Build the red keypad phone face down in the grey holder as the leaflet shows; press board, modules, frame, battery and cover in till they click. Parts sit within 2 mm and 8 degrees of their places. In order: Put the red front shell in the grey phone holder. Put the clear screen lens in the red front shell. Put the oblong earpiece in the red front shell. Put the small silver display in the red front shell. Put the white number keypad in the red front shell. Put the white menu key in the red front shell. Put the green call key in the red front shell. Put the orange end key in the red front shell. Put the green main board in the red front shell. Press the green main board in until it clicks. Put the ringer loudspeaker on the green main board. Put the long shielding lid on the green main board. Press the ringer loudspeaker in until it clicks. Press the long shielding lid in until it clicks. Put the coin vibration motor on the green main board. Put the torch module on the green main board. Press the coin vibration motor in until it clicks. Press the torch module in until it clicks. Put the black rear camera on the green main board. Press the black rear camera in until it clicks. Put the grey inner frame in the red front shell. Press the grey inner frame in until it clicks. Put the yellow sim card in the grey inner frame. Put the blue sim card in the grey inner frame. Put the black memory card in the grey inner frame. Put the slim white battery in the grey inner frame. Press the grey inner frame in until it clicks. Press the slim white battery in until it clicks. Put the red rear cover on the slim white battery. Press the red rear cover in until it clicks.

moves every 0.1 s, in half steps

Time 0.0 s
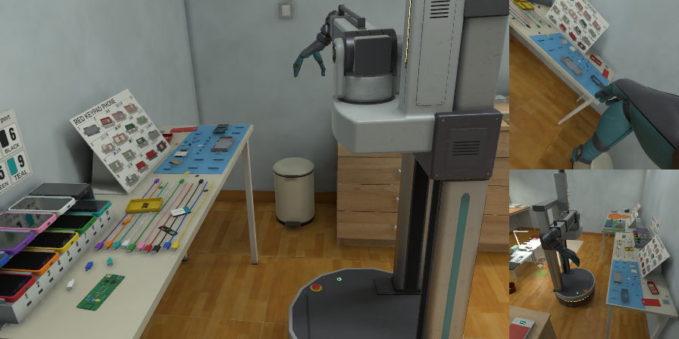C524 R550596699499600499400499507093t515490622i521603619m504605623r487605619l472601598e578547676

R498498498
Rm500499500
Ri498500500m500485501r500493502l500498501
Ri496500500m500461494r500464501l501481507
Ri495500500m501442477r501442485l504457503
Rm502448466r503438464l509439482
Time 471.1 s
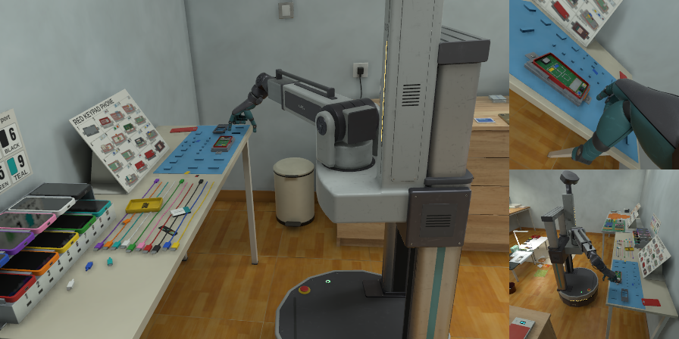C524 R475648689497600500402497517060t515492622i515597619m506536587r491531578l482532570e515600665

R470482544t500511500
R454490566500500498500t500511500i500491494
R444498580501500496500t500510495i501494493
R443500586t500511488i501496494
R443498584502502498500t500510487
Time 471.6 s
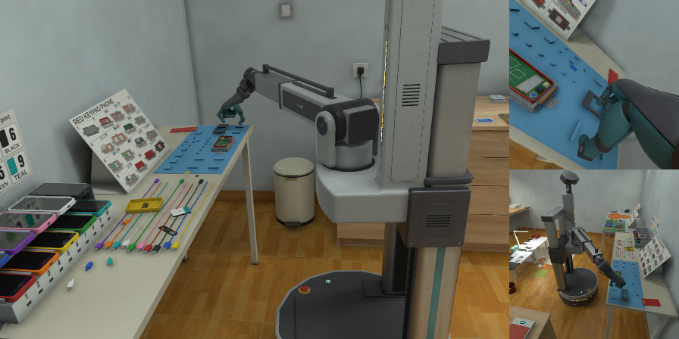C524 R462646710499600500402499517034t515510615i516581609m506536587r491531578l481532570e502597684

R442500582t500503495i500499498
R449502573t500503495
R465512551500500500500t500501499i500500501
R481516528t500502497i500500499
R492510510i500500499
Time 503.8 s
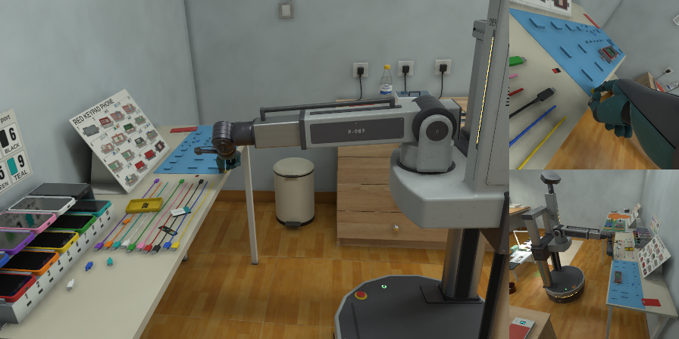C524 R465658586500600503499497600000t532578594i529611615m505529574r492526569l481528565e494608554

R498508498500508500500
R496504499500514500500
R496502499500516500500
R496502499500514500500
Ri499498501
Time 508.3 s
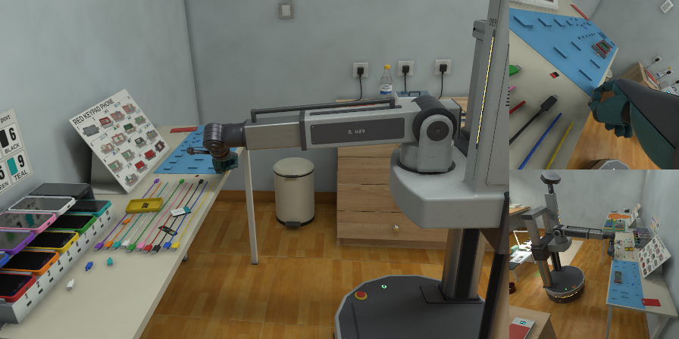C524 R462658586500600504514496599000t532578594i529610616m505529574r492526569l481528565e487608553

R500496500
R500490502
R504482501i500501500
R516478499
R526476497
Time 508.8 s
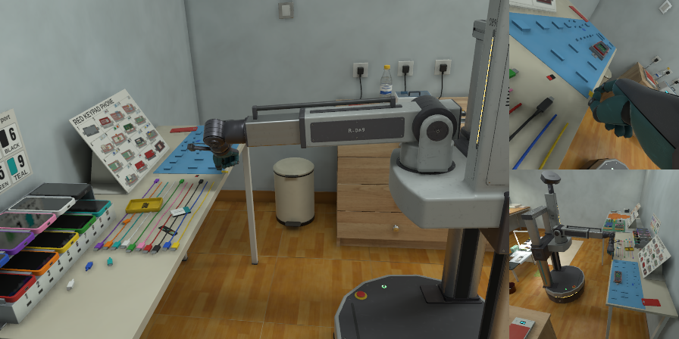C524 R464655586500600504514496599000t532578594i528611616m505529574r492526569l481528565e488605553

R526480497i501501499
R522484496i501502499
R512492498i501501499
Ri500499500
Ri500499500
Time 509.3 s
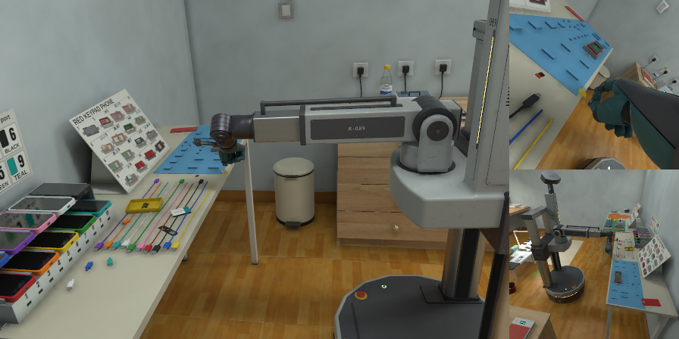C524 R469651585500600504514496599000t532578594i529611615m505529574r492526569l481528565e493602552

Ri500499500
hold
Rt500493507i499498501m500501505
Rt497472522i497496502m500509523r500501501l501501500
Rt492441529i496495503m500535544r500501502l501501501
Rt488431522i496497502m501565543r500503506l501502503
Rt489444509i497495502m501559526l501502503
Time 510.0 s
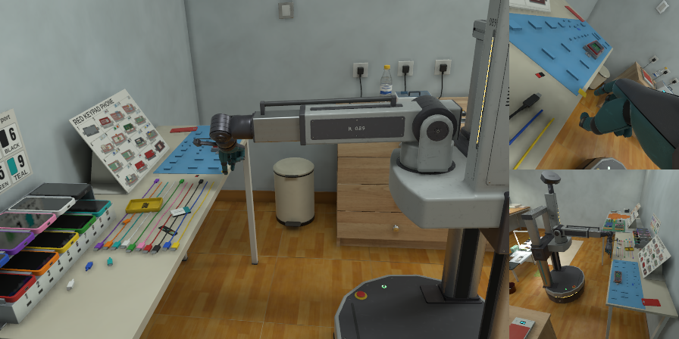C524 R469651585500600504514496599039t526529623i525606618m505559617r492527571l481529566e493602552

Rt490468500i498497501m501544506
Rt493480497m500521499r500501502l501501502
Rm500510499r500501502l501501502
R500496502t498494499i500499501m500498500r499502503l501502503
R499480506500490500500t499502500i500496502m500492500
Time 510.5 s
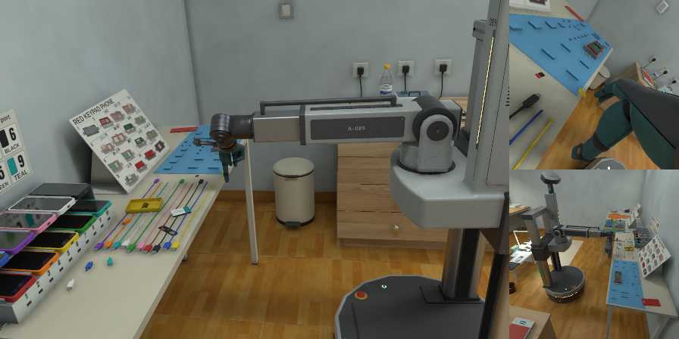C524 R469651585500600504514496599093t515491622i524603619m506604623r492530577l482531570e493602552

R498468511502478498500t500507500i500493503m500489500
R499478516504460497500t500511500i500491503m500489500
R498492521506446499500t500510499i500490502m500489499
R498500523508438499500t500509500i500489502m500489500
R499502525508436499500t500510500i500489501m500489500
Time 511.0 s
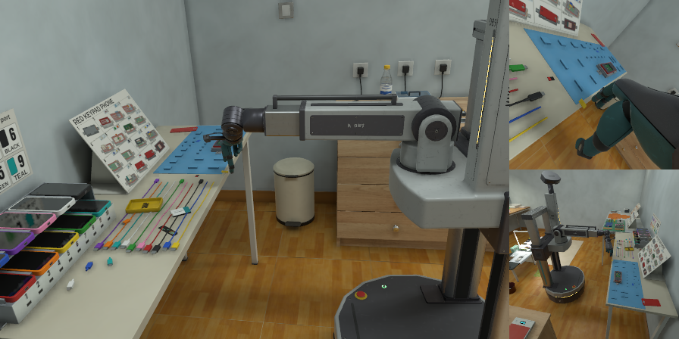C524 R468646589500600508474492596070t515504622i524590623m506586623r491531578l481532571e504599556

R499500525506436501500t500510500i500489500m500489500
R499500527507438503500i500489500m500489500
R499502527507438503500t500506500i500489500m500489500
R499502525507436503500t500506500i500489500m500495500
R499502525507436505500t500507500i500495500m500495500
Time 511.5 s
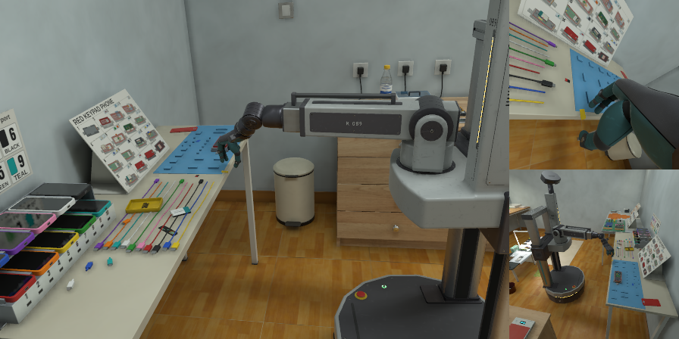C524 R468646596494599512424487564041t515516622i524573623m506570623r491531578l481532571e518600568

R501502526505438505500t500508500i500495500
R501502528505438505500t500508500
R500502531505438505500t500502499i500496500m500497499l501500500
R499502529503438507500t501515495i499490498m500491497r500499497l501500497
R497502529501438508500t499502500i500501500m500501500r500500499l501500500
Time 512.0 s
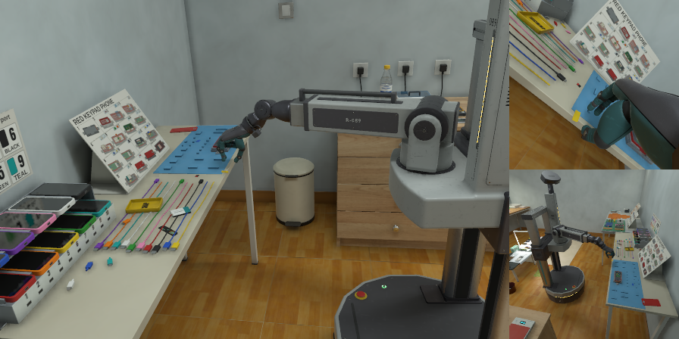C524 R468647603482598510402481510025t516526621i523565623m506565622r491531578l481532570e526602587

R497506529501438508500t500507499i500498500m500499500l501500500
R497514525500444508500t499496502i501505501m500505502r500501501
R499528515499464504500
R499538506
R498526502
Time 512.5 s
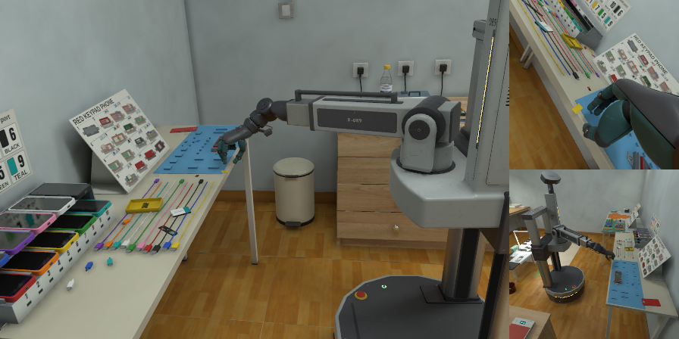C524 R467652608474597503407476472025t515528622i524567623m506567623r491532578l482532570e525608604

hold
hold
hold
R499502496496498509500
R500502490491496518500
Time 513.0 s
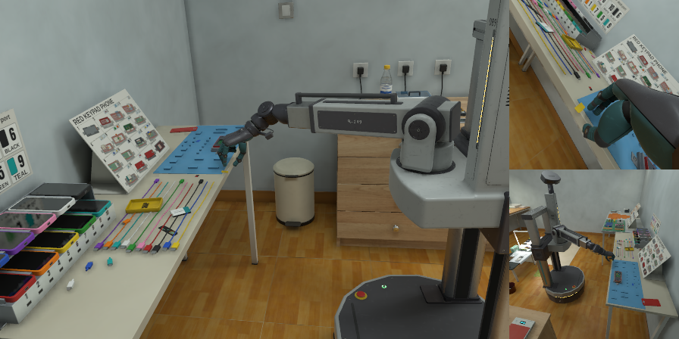C524 R467653607470595500409471471026t515527622i524568623m506568623r491532578l482532570e526610604

R499502486486496523500
R499504486485494527500
R501504485485494529500
R501504485483494530500
R499504486483494530500
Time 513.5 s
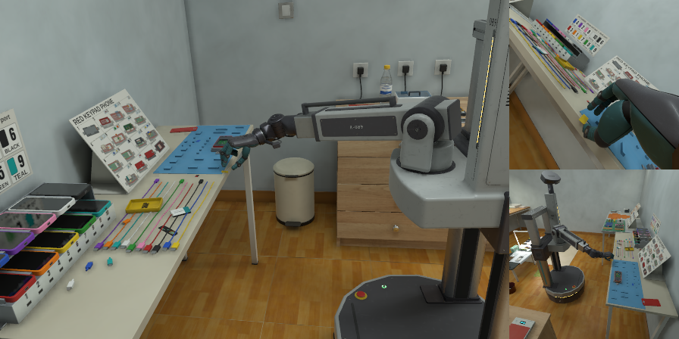C524 R467653603446583485422444473026t515527622i524568623m506568623r491532578l482532570e533621606

R500504488485494527500
R500508488488494523500
R498514490491496516500
R495522495
R490526500498500502500
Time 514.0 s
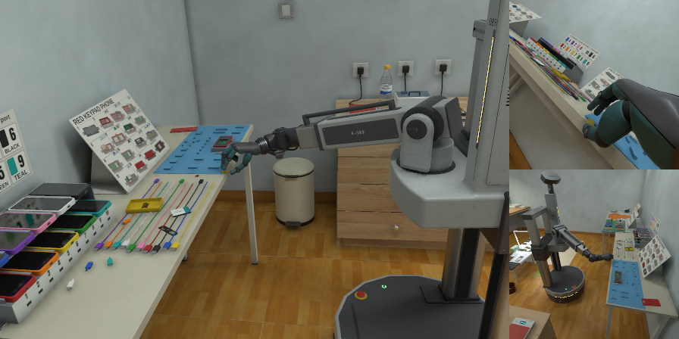C524 R466656600435572477432431476026t515527622i524568623m506568623r491532578l482532570e535632607

R484518501
R482506499
R488496500
R494494501
R498492500
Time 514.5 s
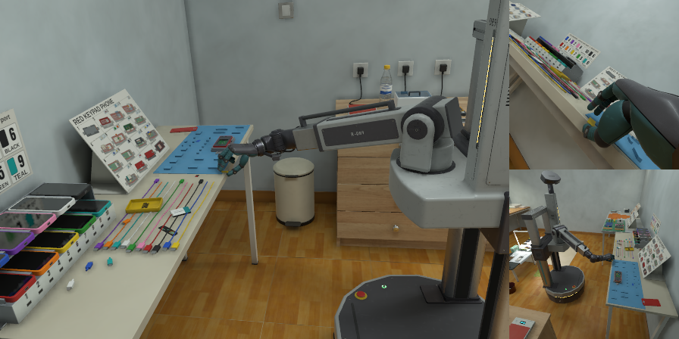C524 R463657600435572477432431476026t515527622i524568623m506568623r491532578l482532570e532633607

R498492500
R496492501507496493500
R494492499513494483500t500501500i500499500
R493492497515494481500
R495494497515492481500t500501500i500498500m500498500
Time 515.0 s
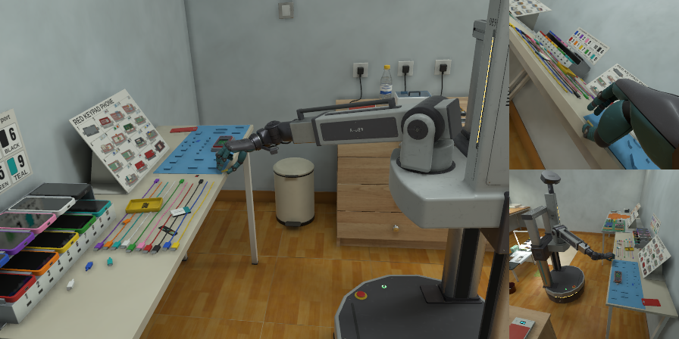C524 R462655600444581481426441467026t515527622i524567623m506568623r491532578l482532570e529626607

R496496499517492481500t500505499i499497500m500497499r500499499
R494496499517492481500t500506499i499497500m500496499r500499496l501500497
R494496499515492481500t500507498i499497499m500497499l502499496
R492496500515494483500t500505498i500498499r500499496
R494496499517494482500t499505499r500499496l501499496
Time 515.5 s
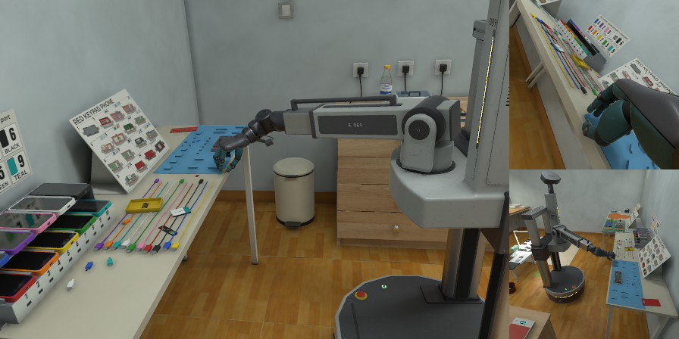C524 R462654600460591491420461454017t517531621i523563622m506564622r491531575l483531566e523617607

R494496499517492481500r500499496l501500497
R494498499515492481500r500499496l501500497
R491496498515494483500t500502500i500499500m500499500r500499496l501500498
R495498497510496488500t500499501i500501501m500499501r500502506l499502508
Rt500500501i500499501m500498501r500502507l499502508
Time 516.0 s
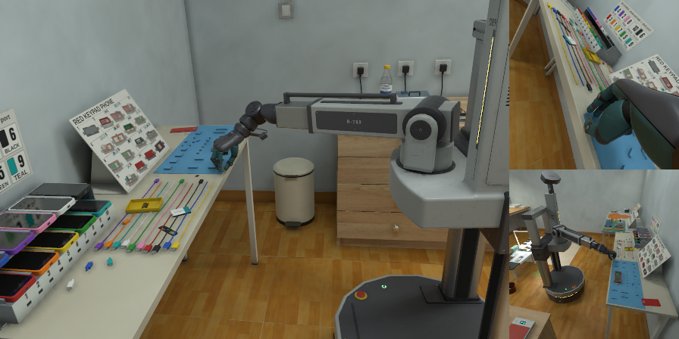C524 R461654600474597500419479446014t515534621i523563623m506563623r492530574l482531566e516609604

R498500500t500499500i500502500m500501500
Rt500505499i500498500m500498499r500500499l501500501
Rt500500501m500498500r499500500l500500501
Rt500503501i500495499m500496500
Rt500502501i500495499m500497501r500500501
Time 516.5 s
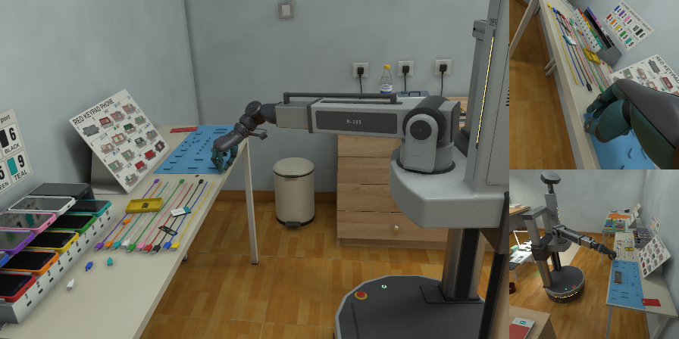C524 R461654600474597500419478446009t515536622i523560622m506560623r491531578l481532570e515609604

Rt500504500m500496500
Rt500505500m500495500
Rt500505500i500496499m500495500
Rt500504500m500495500
Rt500504500i500496499
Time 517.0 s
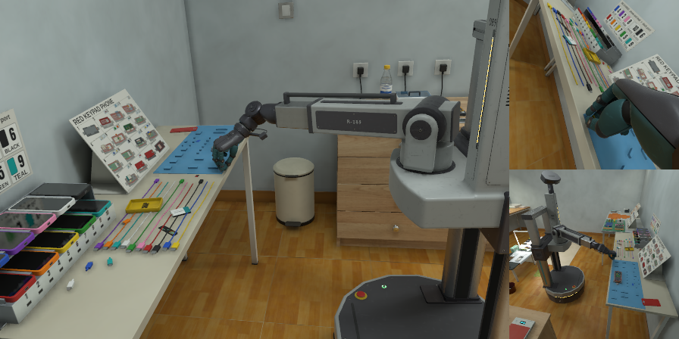C524 R461654600474597500419478446000t516542622i523554621m506553623r491531578l481532570e515609604

Rt500502499i500499500m500499499
Rt500506497i500499499m500497498r500499496l501500498
Ri500499500l502499496
Ri500498500r500499496
Rm500497499r500499496l501499496
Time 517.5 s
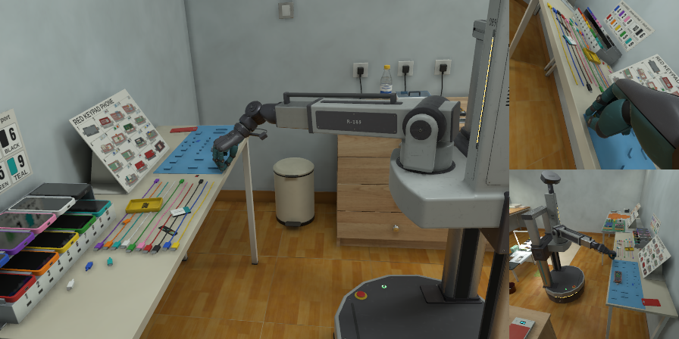C524 R461654600474597500419478446000t516544621i524554621m506553622r492530575l483531567e515609604

Rr500499496l501499496
Rr500499496l501500497
Rr500499496l501500497
Rr500499496
hold
Rr500500497
R498498500
R496490499
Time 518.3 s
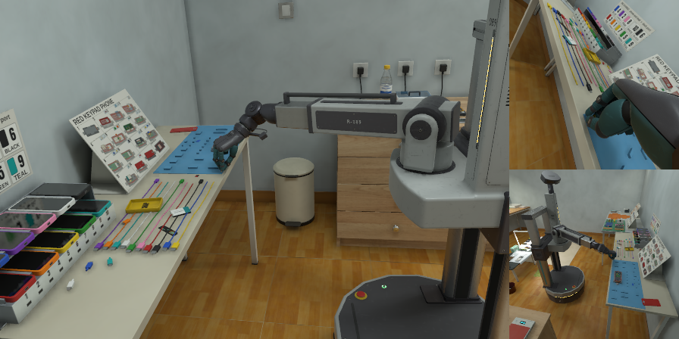C524 R461654600474597500419478446000t516543621i524553621m507552623r492529569l483531561e515609604

R490480500
R484472501
R480472500
R485484499
R494496499
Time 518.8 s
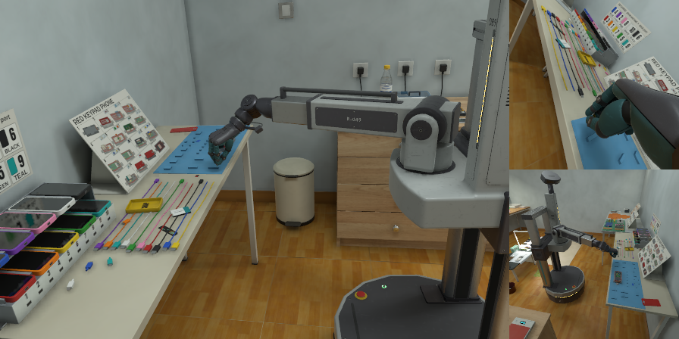C524 R457648600474597500419479446000t516543621i524553621m507552623r492529569l483531561e512604605

hold
hold
R498498500
R498488500e498488500
R500478500e500478502
R500468502e500468502
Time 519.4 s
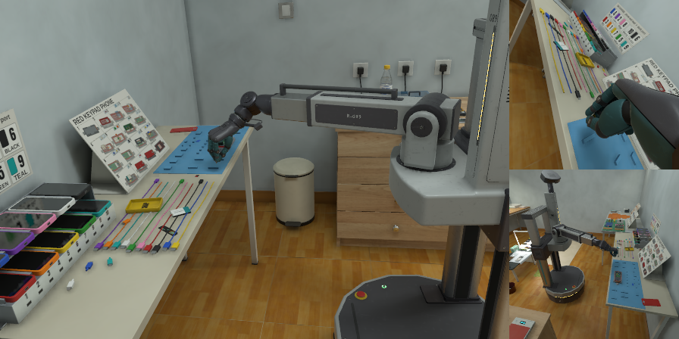C524 R457644600474597500419478446000t516543621i524553621m507552623r492529569l483531561e512601605

R498458502e500458502
R498450500e498450500
R498450498e498450500
R500456500e500456500
R500460500e500460502
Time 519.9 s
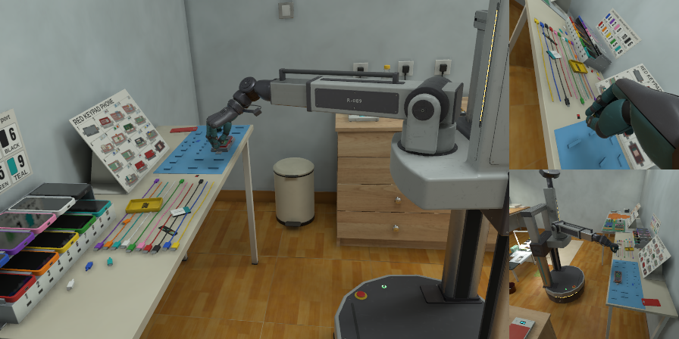C524 R457631600474597500419478446000t516543621i524553621m507552623r492529569l483531561e512589605

R498462500e500462502
R498462500e498462500
R498466500e500466500
R498470500t501504499m499496499e500470500
R498472500e500470500
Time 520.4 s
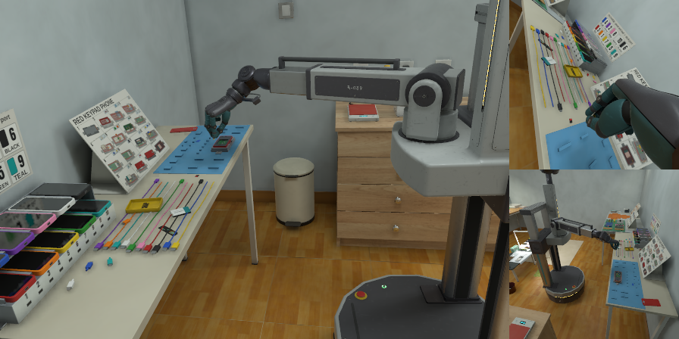C524 R457621600474597500419478446000t516543622i524553621m506552623r492529569l483531561e512579605

R500464500e500462500
R500456500t500505498m500497498e500456500
R498460500i499498499e500460500
R498462500e500462500
R498464500e500464500
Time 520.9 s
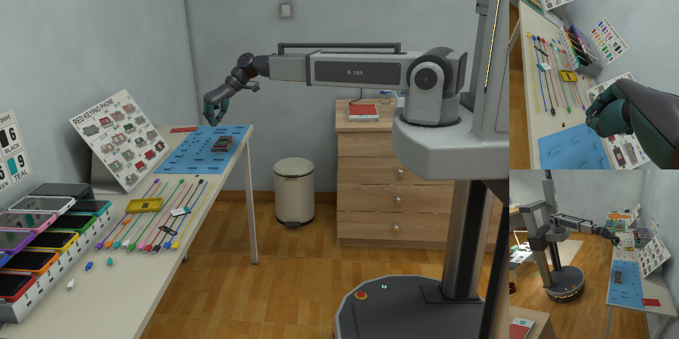C524 R457610600474597500419478446000t516543622i523553621m506551622r492529569l483531561e512568605

R500468500e500466500
R500464500e500462500
R498464500e500462500
R498472500e498470500
R498484500e500482500
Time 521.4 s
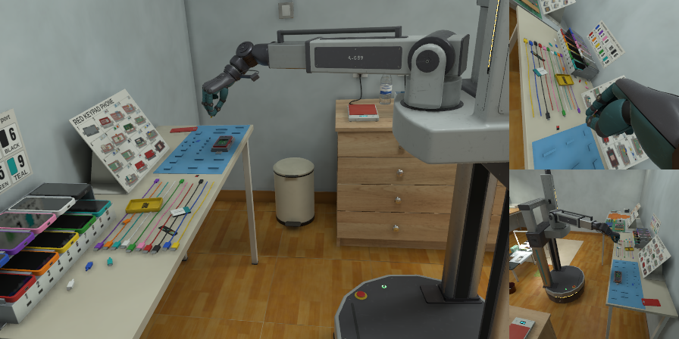C524 R457602600474597500419478446000t516544622i523553620m506551622r492529569l483531561e512559605

hold
hold
hold
hold
hold
B500497500
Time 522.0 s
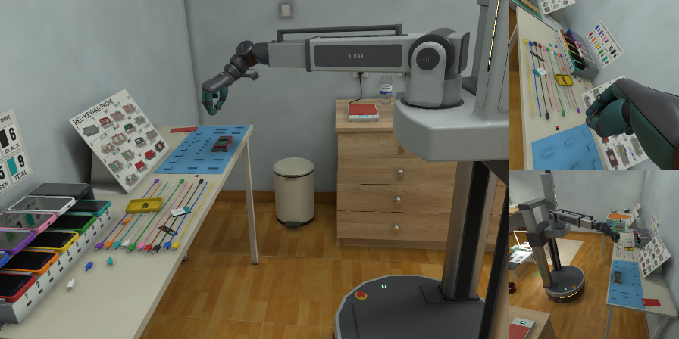C524 R457602600474597500419478446000t516544622i523553620m506551622r492529569l483531561e512558605

B503491500
B506484500
B509476500
B511468499
B514461499
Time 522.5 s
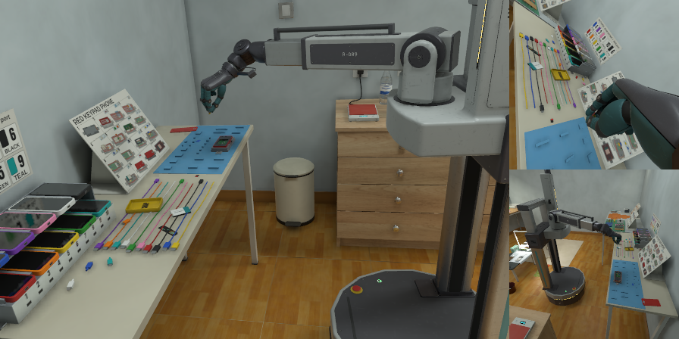C524 R455601611474597501418478446000t516544622i523553620m506551622r492529569l483531561e509558616

B516454500
B518449500
B520444499
B522440499
B522437499
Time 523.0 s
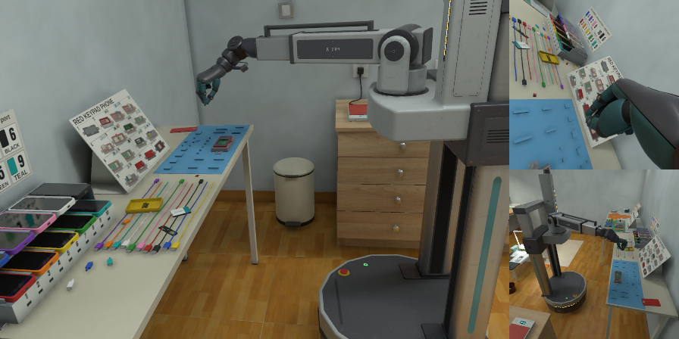C524 R447601641474597500418478446000t516544622i523553620m506551622r492529569l483531561e501558645

B523435499
B524434499
B523435499
B523435499
B522437499
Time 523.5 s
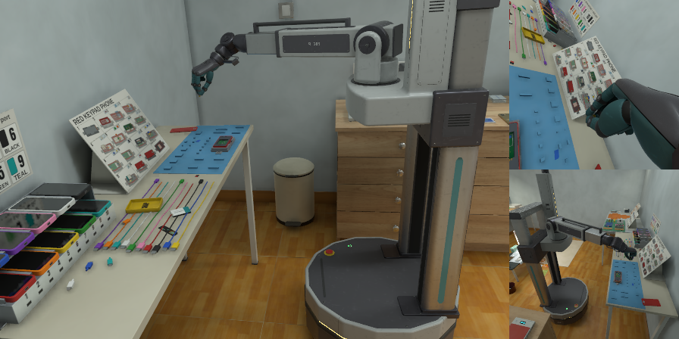C524 R437601678474597501418478447000t516544622i523553620m506551622r492529569l483531561e492558683

B521441500
Rt499505499 B520444500
B518449499
B516454499
B514462500
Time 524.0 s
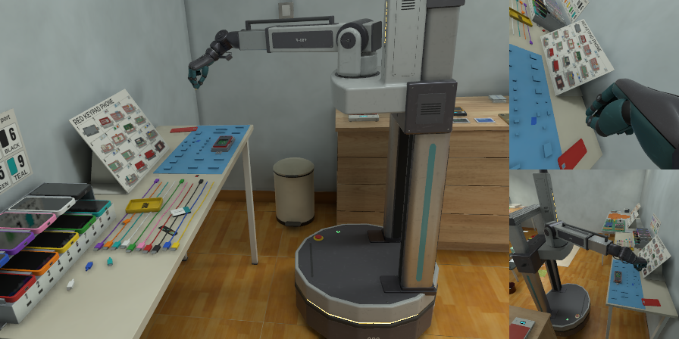C524 R429602709474597500418478447000t516544622i523553621m506552622r492529569l483531561e484558713

B511469500
B508476499
B506483499
B503491500
hold
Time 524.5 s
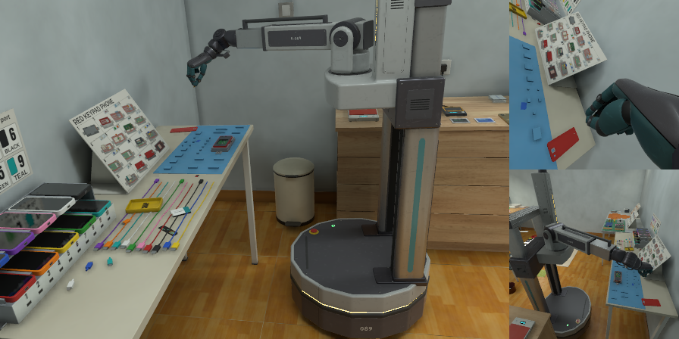C524 R426602722474597500418478447000t516544622i523554621m506552622r492529569l483531561e481558725

hold
hold
hold
R500504498500498500500
R510516478500482502500
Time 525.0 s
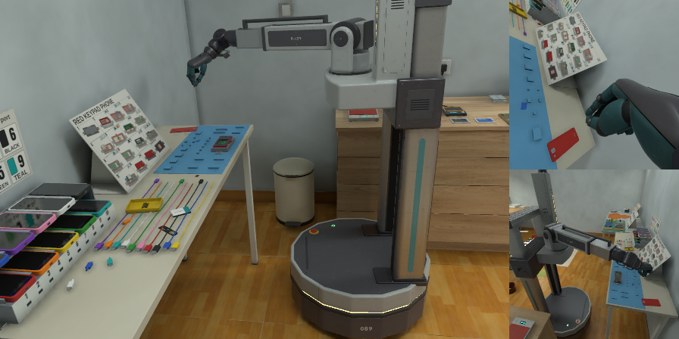C524 R427602721474597500418478447000t516544622i523554621m506552622r492529569l483531561e481558725

R522532455500464502500
R531546439501452504500
R538554432501444504500
R539556427501440504500
R537556428499440504500
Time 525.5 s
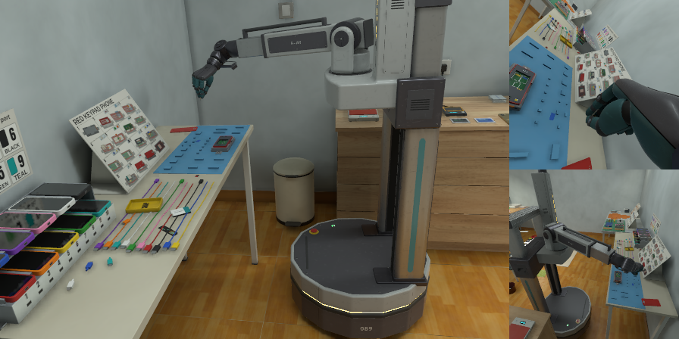C524 R436614704472595490451477416000t516544622i523554621m506552622r492529569l483531561e481569722

R537556426499438504500
R539556425498438502500
R537556428496440503500
R537556426496440503500
R537556426496440503500
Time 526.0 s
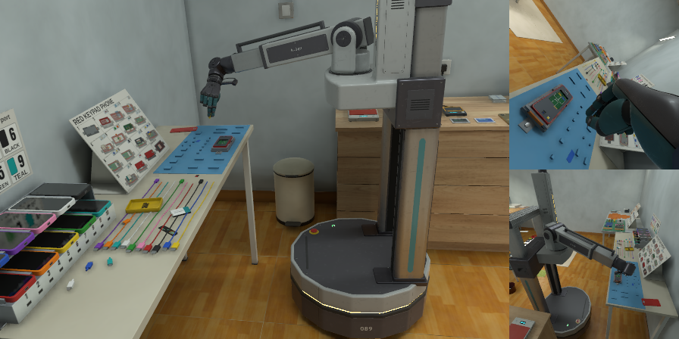C524 R447629683478594474505475403000t516544622i523554621m506552622r492529569l483531561e474583712

R537556428494440503500
R535554428494440501500
R532550431496442501500
R526540446496454501500
R518528464498470500500
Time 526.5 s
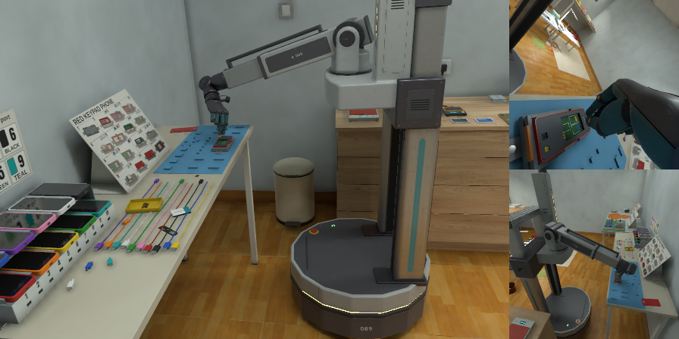C524 R456643665491592462553472420000t516544622i523554621m506552622r492529569l483531561e465596697

R509516482500484498500
hold
hold
Rt499505497m500498499
hold
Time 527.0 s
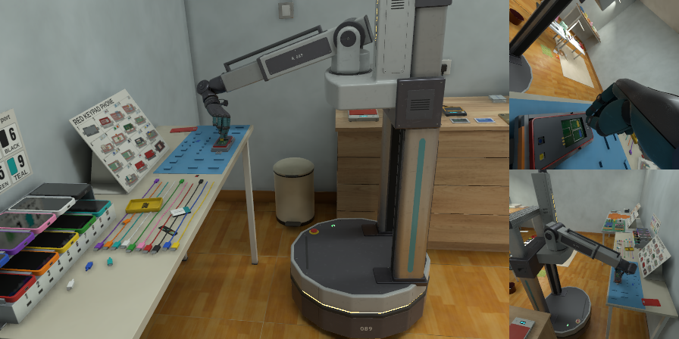C524 R458645662495592462558472424000t516544622i523554621m506552622r492529569l483531561e464598694

hold
R498500500
hold
R498500500
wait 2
R500512500
